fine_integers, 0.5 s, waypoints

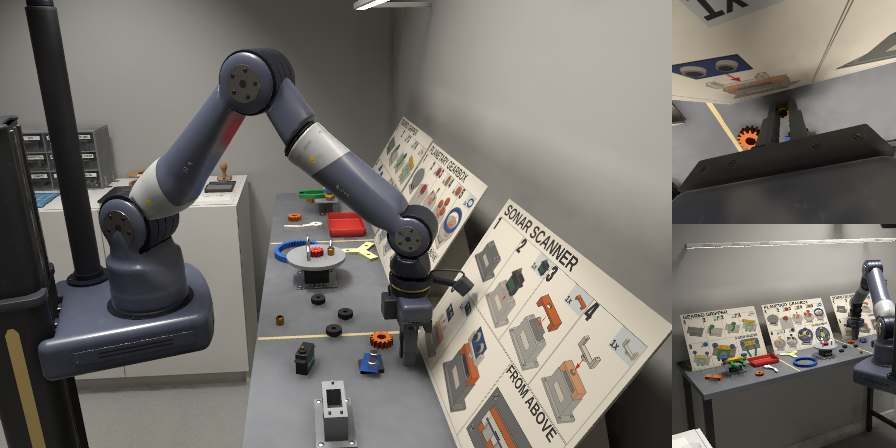R 456 -333 16, -1 0 -100, -26 -97 0, 15. Base. Camera 71 -1026 529, 33 88 -33, 94 -35 -1
45582,-33293,1565,-31125,4114,94,1525,0,0,0

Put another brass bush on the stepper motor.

45542,-32820,5047,-31164,3775,107,0,-2,-13,0
